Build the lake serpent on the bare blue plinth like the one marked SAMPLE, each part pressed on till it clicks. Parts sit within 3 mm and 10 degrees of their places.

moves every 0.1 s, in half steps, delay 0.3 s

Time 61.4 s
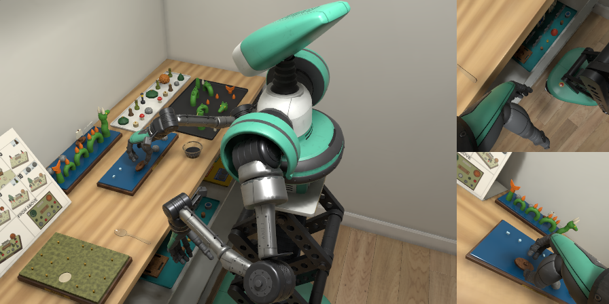C538 R426741549492600503408492538028t515525624i524568625m507568625r490542558l478541552e518725585 L480766460554578469560439449096t515512623i521394624m504394625r487393622l472396602e524712401

R537488570507446493500
R537488570507444493500r500500502l500500502
R537488570507446496500
R539488572507446496500r500501501l500500501
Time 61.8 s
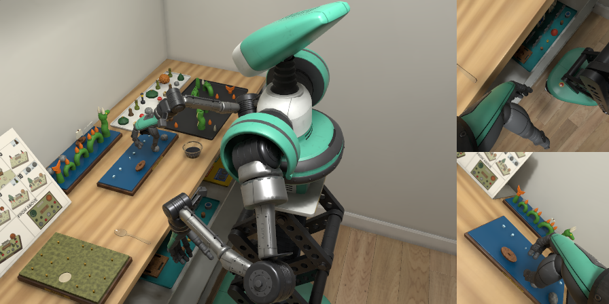C538 R431735561496600503401495511030t515524624i523569626m507569625r490539564l479540557e524721600 L480766460554578469560439449096t515512623i521394624m504394625r487393622l472396602e524713401

R539490572507446496500r500501501
R539490572507446496500
R539490572508446497500l501499501
R537490573508446500500
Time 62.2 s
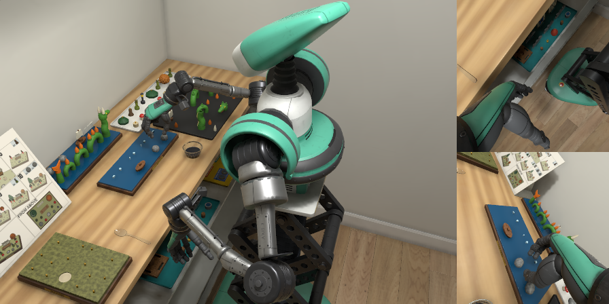C538 R440732576498600508405500470030t515524624i524569626m507569625r490540565l478540559e535714614 L480766460554578469560439449096t515512623i521394624m504394625r487393622l472396602e524713401

R539490572508446500500
R539490572508446500500
R539490572508446500500
R540490573508446500500
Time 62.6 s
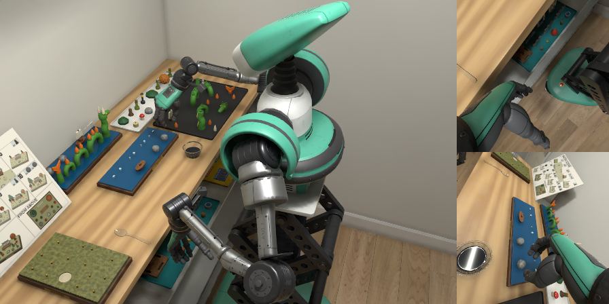C538 R448730592494599513425504434030t515524624i524569626m507569625r490540566l479539560e544707622 L480766460554578469560438449096t515512623i521394624m504394625r487393622l472396602e524713401

R540490573507444501500
R539492575509444503500
R539498575509446503500
R540504573507446504500
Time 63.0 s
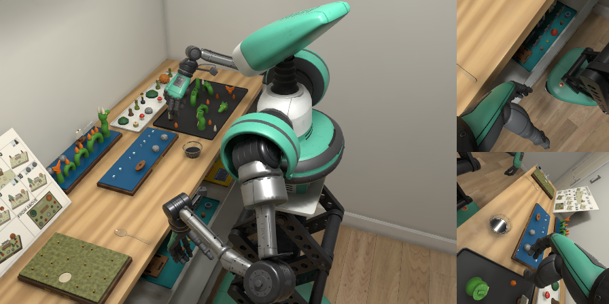C538 R457727608487598516457509410030t515524624i524569626m507569625r490540566l479539560e550701627 L480766460554578469560439449096t515512623i521394624m504394625r487393622l472396602e524713401

R540516573506446506500
R540530573506446506500
R540542573507446504500
R539546572506448506500
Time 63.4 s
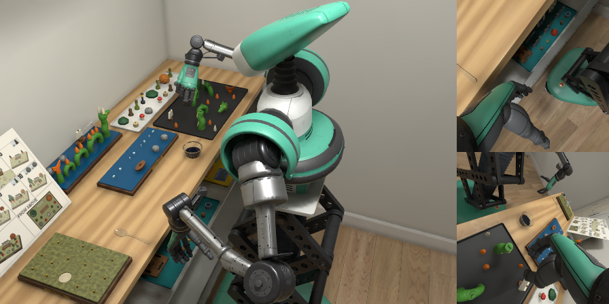C538 R465727624477596514497513401030t515524624i524569626m507569625r490540566l479539560e552697629 L480766460554578469560439449096t515512623i521394624m504394625r487393622l472396602e524713401

R531546559504456504500
R524544544503468503500
R513534527503482500500
R506524511503492500500
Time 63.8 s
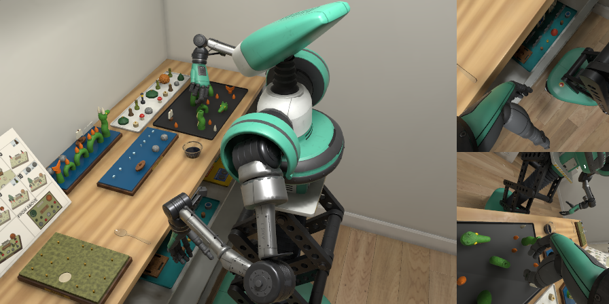C538 R473734639467594505535518408030t515524624i524569626m507569625r490540566l479539560e553695630 L480766460553578469560439449096t515512623i521394624m504394625r487393622l472396602e524713401

R503512503
hold
hold
hold
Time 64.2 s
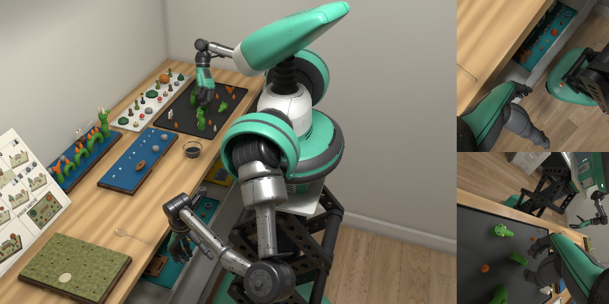C538 R476741645465594501550520415030t515524624i524569626m507569625r490540566l479539560e552696629 L480766460553578469560438449096t515512623i521394624m504394625r487393622l472396602e524713401

R500506500500498500500
R500514497
R500524497
R501530499
R500526500
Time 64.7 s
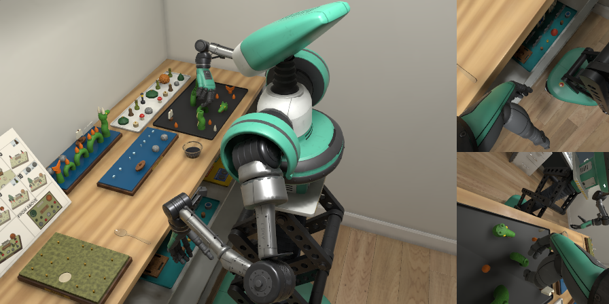C538 R476742645465594501550520416030t515524624i524569626m507569625r490540566l479539560e552696629 L480766460553578469560439449096t515512623i521394624m504394625r487393622l472396602e524713401

R500516500
hold
R501502499
Rt500502500i500497500m500497500
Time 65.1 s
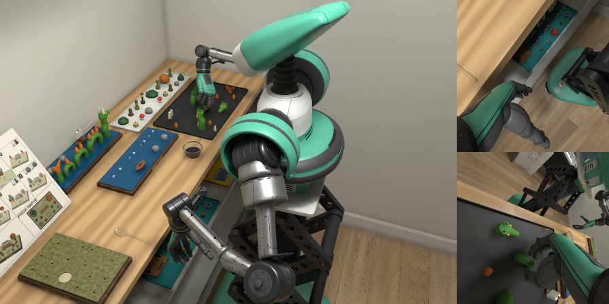C538 R476748645465594501551520416030t515524624i524569626m507569625r490540566l479539560e552698628 L480766460553578469560439449096t515512623i521394624m504394625r487393622l472396602e524713401

Rt500505500i500495500m500495500
Ri500494500m500495500
Rt500504500i500494500m500495500
Rt500504500i500494500m500495500
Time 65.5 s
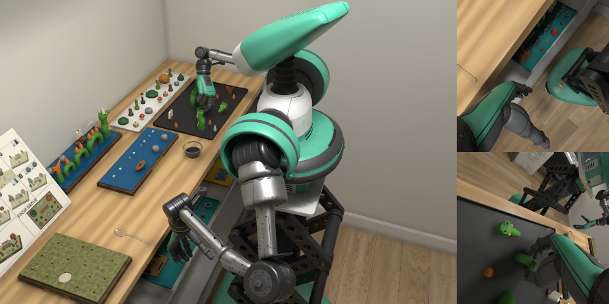C538 R477749645465594501551520416029t515525624i524569626m507568625r490540566l479539560e552698628 L480766460553578469560438449096t515512623i521394624m504394625r487393622l472396602e524713401

Ri500494500m500495500
Rt500499500i500498500m500494500
Rt500504499i499497499m500498499
Rt501514496i499494497m499496497r500500498l500501498
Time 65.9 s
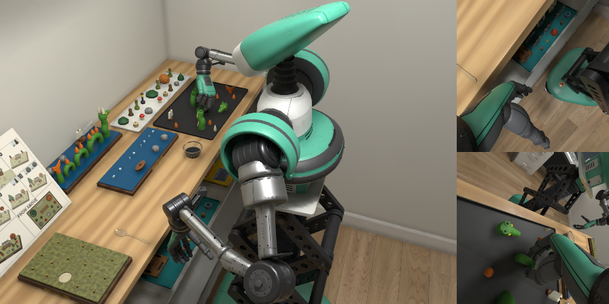C538 R477749645465594501551520416017t515530624i524561626m507562626r490540566l479539560e552698628 L480766460553578469560438449096t515512623i521394624m504394625r487393622l472396602e524713401

R500496500t502523492i498490496m499493495r500500497l500500497
R500492500t503524492i498489496m499490495
R500486500t503522492r500500497l501500497
R500484500r500500497
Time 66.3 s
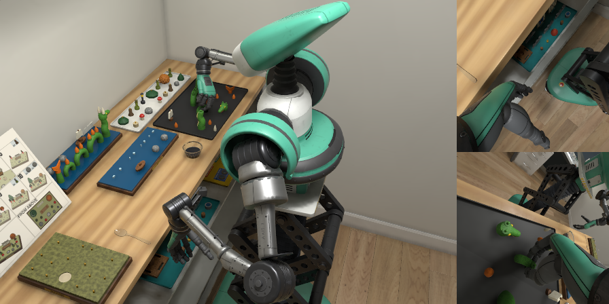C538 R477749645465594501551520416014t515530624i524559625m507559625r490540566l479539559e552698628 L480766460553578469560438449096t515512623i521394624m504394625r487393622l472396602e524713401

R500482500l501501498
R500484500r499500497l500500498
R500490500
Rt502520493r500501497l500500498
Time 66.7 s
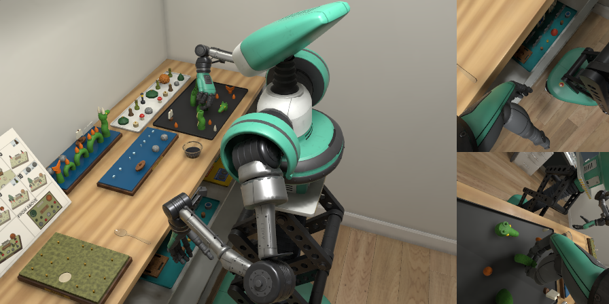C538 R476747645465594501551520416012t515532624i523559625m506559625r491540562l479539556e552698629 L480766460553578469560438449096t515512623i521394624m504394625r487393622l472396602e524713401

hold
hold
R494496494500506500500r499501499l500501499
R489490486500516500500
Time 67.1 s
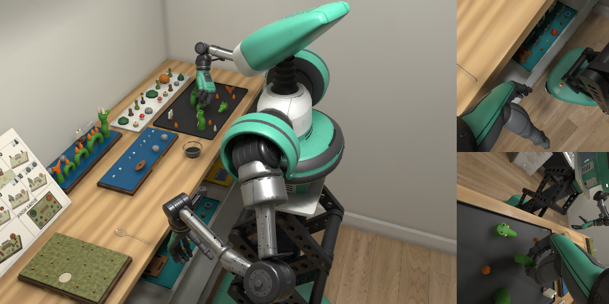C538 R476744645465594501550520416012t515533624i523559625m506559625r490540559l479540553e552697629 L480766460553578469560438449096t515512623i521394624m504394625r487393622l472396602e524713401

R480484475500530500500
R470478465499542499500r500501499l500501499
R462472459497552500500
R457470455499558501500e513498501
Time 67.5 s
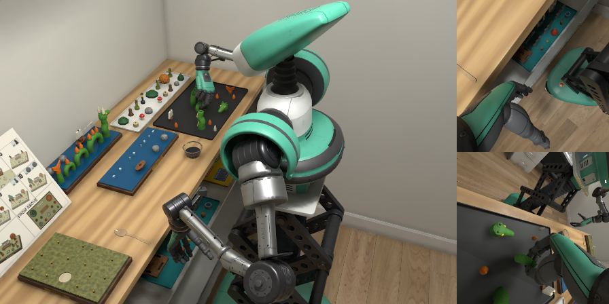C538 R475743644465594503546520413012t515532624i523559625m506559625r490541557l479541552e552697629 L480766460554578469560438449096t515512623i521394624m504394625r487393622l472396602e524713401

R457470452499560501500
R457472452499558501500
R457474452499558501500
R454476452499560501500
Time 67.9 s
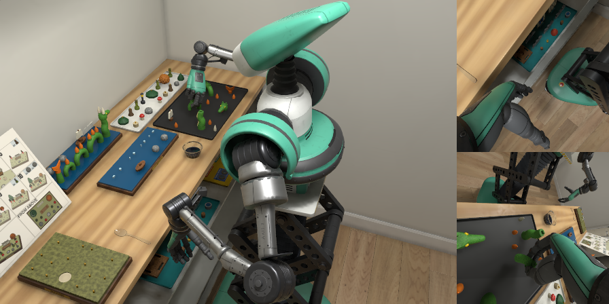C538 R467738636469594515511519402012t515532624i523559625m506559625r490542556l478542551e554698629 L480766460554578469560438449096t515512623i521394624m504394625r487393622l472396602e524713401

R454482452499560501500
R454488452499560504500
R456496454499560504500
R456502454500560503500
